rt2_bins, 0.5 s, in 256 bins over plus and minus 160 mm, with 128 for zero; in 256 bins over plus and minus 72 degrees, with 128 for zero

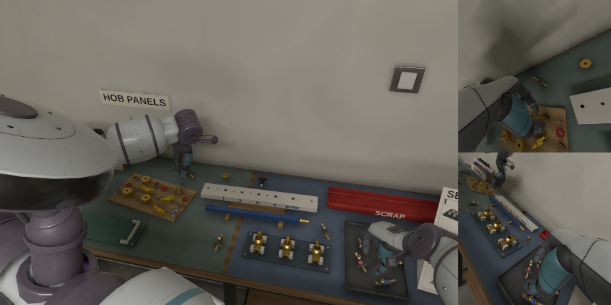R 689 -323 98, 3 12 -99, 70 70 11, 28, tips 21 24 153, 22 91 155, 9 54 93. L 689 384 73, -44 -3 -90, -61 -72 32, 3, tips 30 -37 154, 30 -78 155, 8 -44 93. Base. Camera -62 -386 954, 66 47 -59, 56 -83 -3

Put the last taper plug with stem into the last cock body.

0 128 128 128 128 128 128 196 128 128 128 128 128 128 128 128 128 128 128 128 128 128 128 255 129 113 126 129 141 124 128 128 128 128 128 128
